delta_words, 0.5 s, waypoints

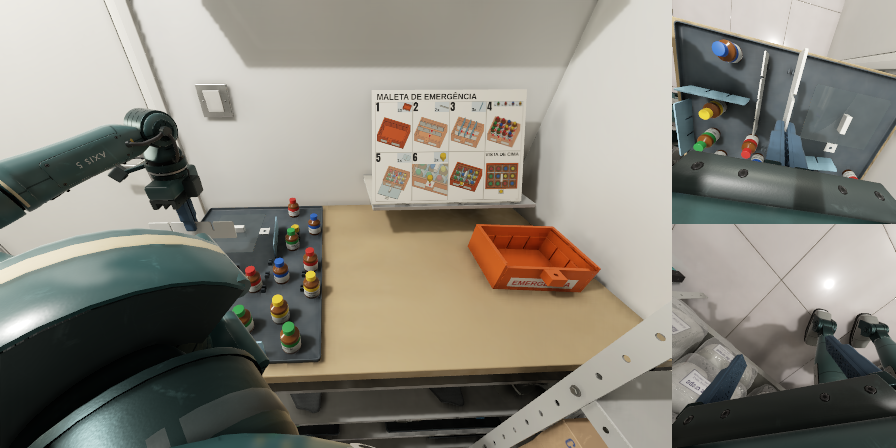R 114 837 -396, 0 100 -1, -89 0 46, 110. L -325 322 452, 0 100 0, -3 0 100, 2. Base. Head 46 35. Camera 1314, 0 58 81, 100 0 0

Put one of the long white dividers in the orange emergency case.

R down 1 L right 0 tipnear 1 close 2 B495497429 E499500
